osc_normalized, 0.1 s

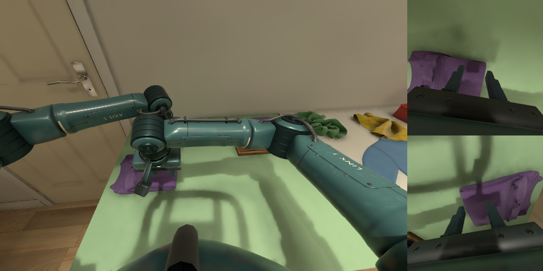R 402 87 859, 27 6 -96, -1 100 6, 44. L 539 88 859, 26 5 -96, 1 -100 -5, 46. Base. Head -6 40. Camera 114 -8 1244, 76 -8 -65, -10 -100 0

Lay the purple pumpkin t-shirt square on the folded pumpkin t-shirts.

[0.004, -0.027, -0.028, 0.009, 0.006, 0.001, 0.20, 0.001, -0.028, -0.030, 0.024, -0.009, 0.003, 0.11, 0.000, 0.000, 0.000, 0.000, 0.000]
